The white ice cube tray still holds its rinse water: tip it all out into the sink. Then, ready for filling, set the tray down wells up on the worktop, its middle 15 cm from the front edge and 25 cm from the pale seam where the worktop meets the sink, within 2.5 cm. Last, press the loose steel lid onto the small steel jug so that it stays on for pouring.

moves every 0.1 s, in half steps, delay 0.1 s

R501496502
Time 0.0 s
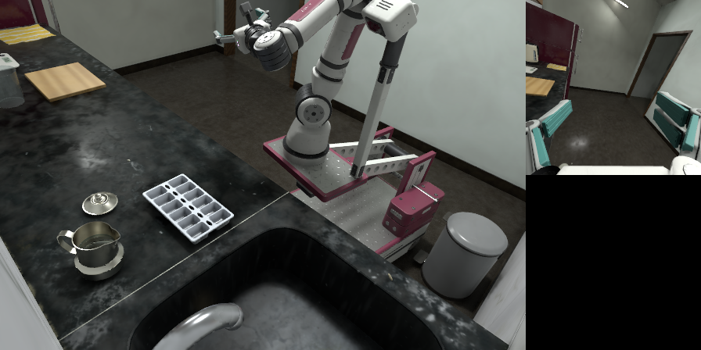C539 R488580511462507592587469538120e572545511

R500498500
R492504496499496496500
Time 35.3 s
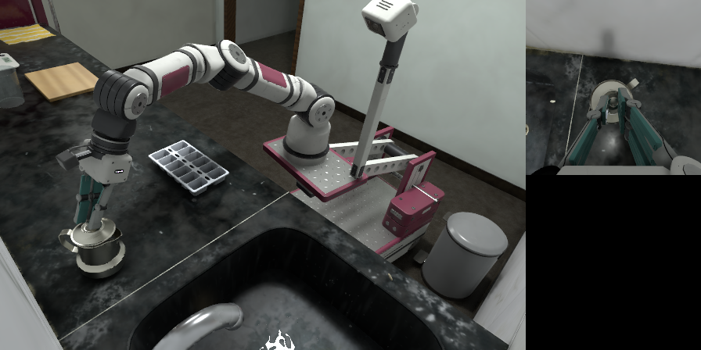C539 R428632372471591470422496563015e484592467

R502504499510502505500
hold
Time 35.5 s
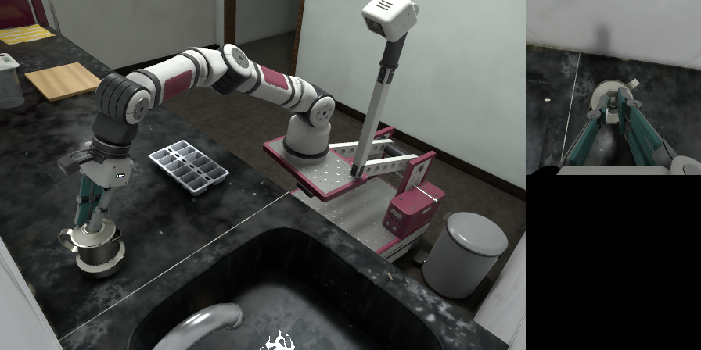C539 R428632372469591473423492563015e485592465

R501502502
hold
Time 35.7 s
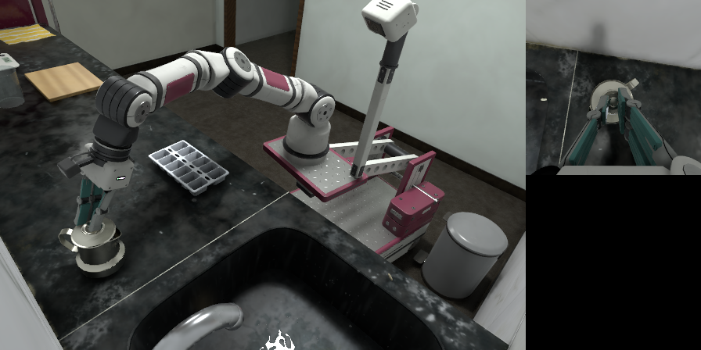C539 R428632371468592476423490563015e486593464

hold
R501508502
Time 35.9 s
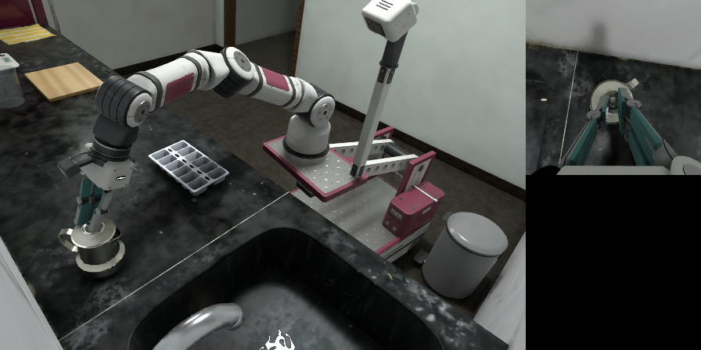C539 R428632371468592475423490563015e486593464

R501514502
R501520502
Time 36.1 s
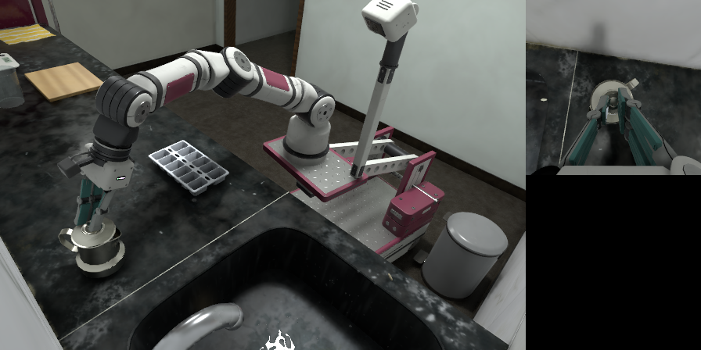C539 R428632371468591475423490563015e486593464

R501526502
R501530502
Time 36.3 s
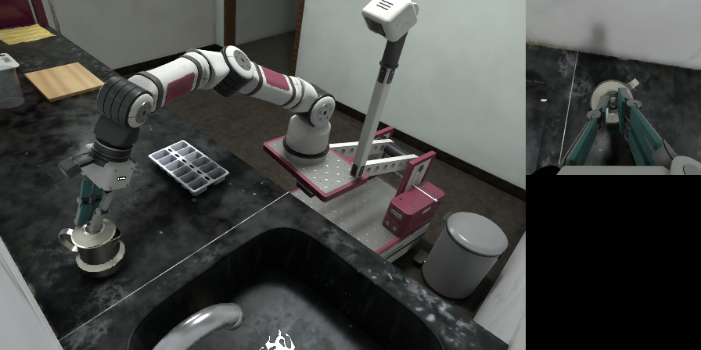C539 R428632371467591475423490563015e486593464

R501534502
hold
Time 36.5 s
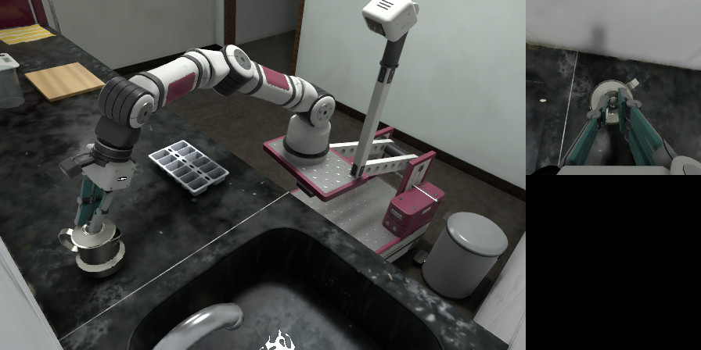C539 R429632371467591475423489563015e486592465

hold
R501524502
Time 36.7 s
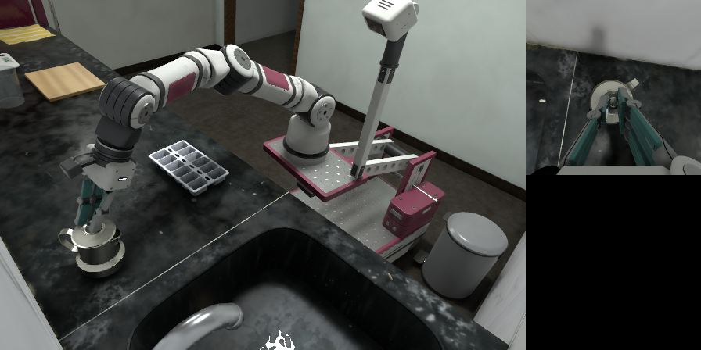C539 R429632371466591475423489563015e486592465

R501512502
R501504502
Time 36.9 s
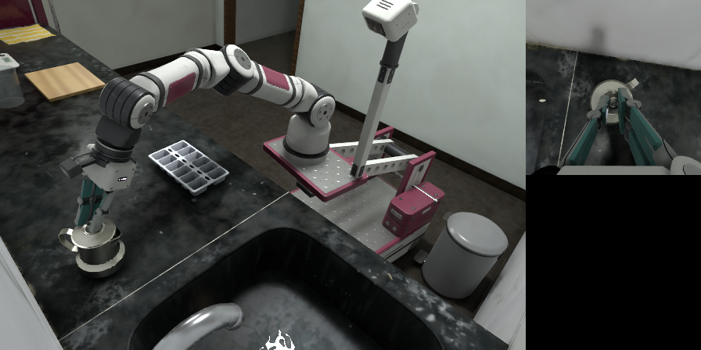C539 R429632371467591475423489563015e486592465

R501498502499500498510
R501498502500500500505
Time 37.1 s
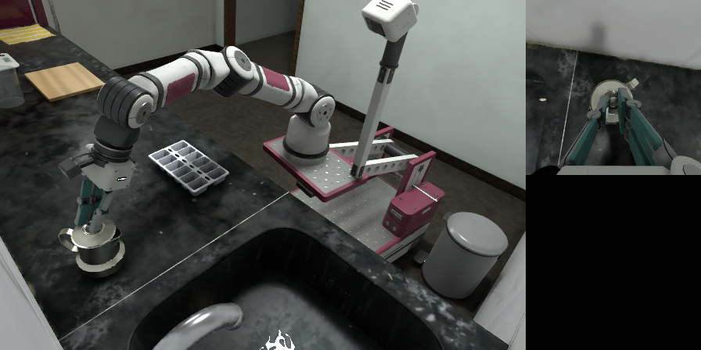C539 R428632371468591476423489563015e486593464

hold
R502498499
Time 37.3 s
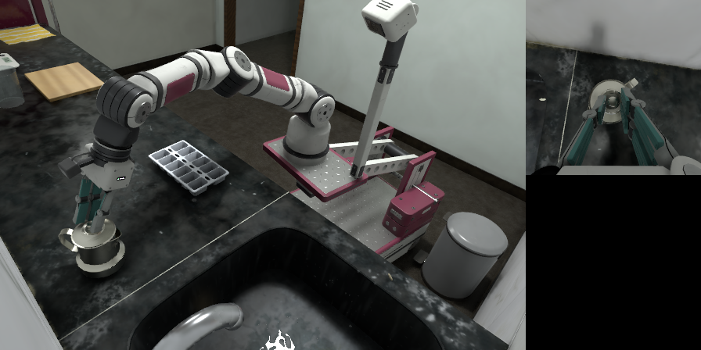C539 R428632372467591476423489563024e486593464

R501496502499500498503
R501494502
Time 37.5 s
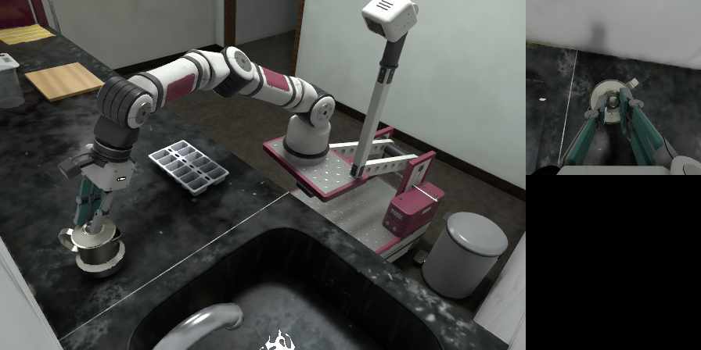C539 R428632372468592476423489563020e486593463

R501490502498500501517
R503478503
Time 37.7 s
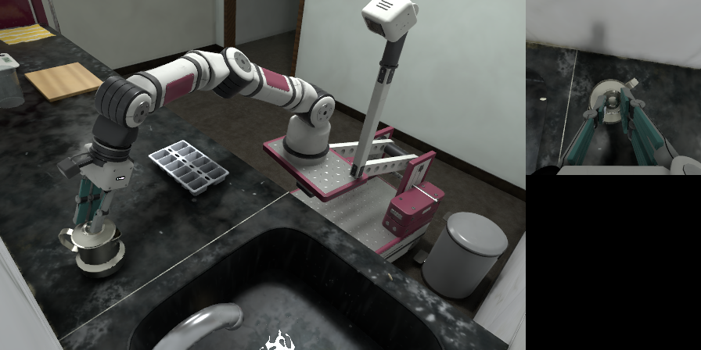C539 R428632372468592476423490563023e486593463

R508466510498500501532
R520456521492500503500e493460553
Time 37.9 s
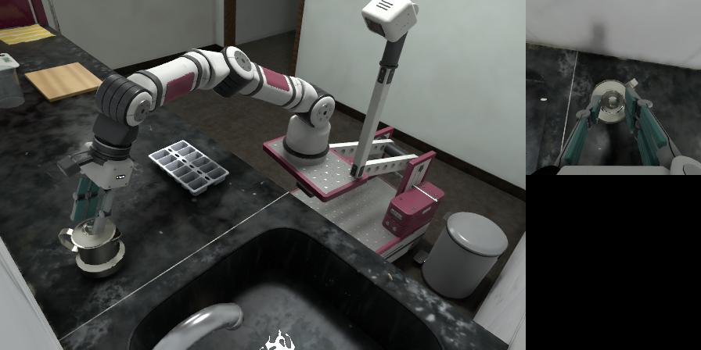C539 R429630372468591475423490563040e487591465

R527452535484500508540e485432595
R535456545476498511526e490418622
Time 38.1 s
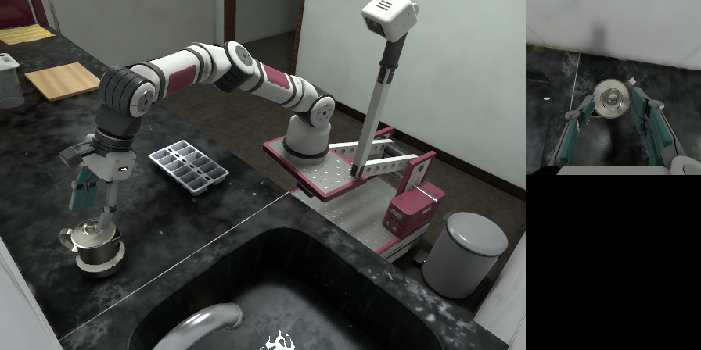C539 R431625374466590472423491564069e485584474

R542468547474498511535
R541474545474498509500
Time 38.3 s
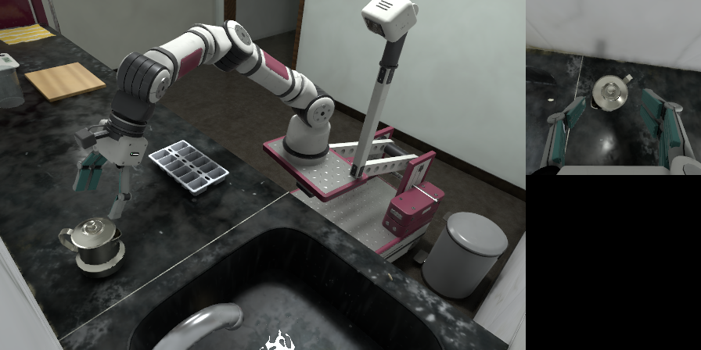C539 R435621379462585464423493564095e486575488

R538476542475498509518
R529480534481498507500
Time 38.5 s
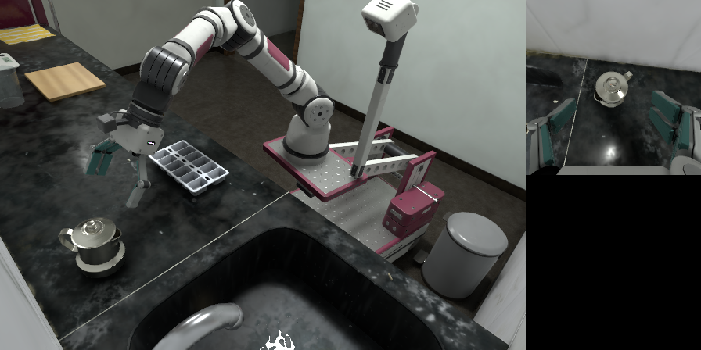C539 R438620383460581457423496564112e487571493

R521486524487498505500
R512492515
